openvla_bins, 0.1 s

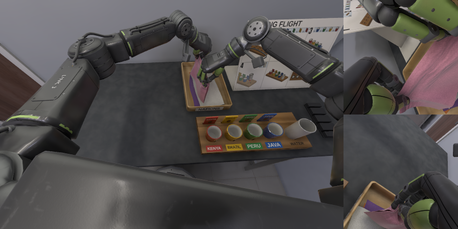R 149 -132 547, 0 49 87, -100 4 -2, 0, tips 15 57 117, 24 55 125, 3 55 123, -13 52 122, -28 55 109. L 130 -279 632, -1 5 100, -100 5 -2, 0, tips 16 -43 124, 23 -52 126, 5 -50 125, -13 -47 122, -28 -49 109. Base. Head 10 60. Camera 539, 0 -50 -87

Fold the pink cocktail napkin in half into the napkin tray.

124 127 126 128 128 128 0 128 128 128 128 128 128 128 128 128 128 128 128 128 128 128 124 127 126 128 128 128 0 128 128 128 128 128 128 128 128 128 128 128 128 128 128 128 128 128 128 128 128
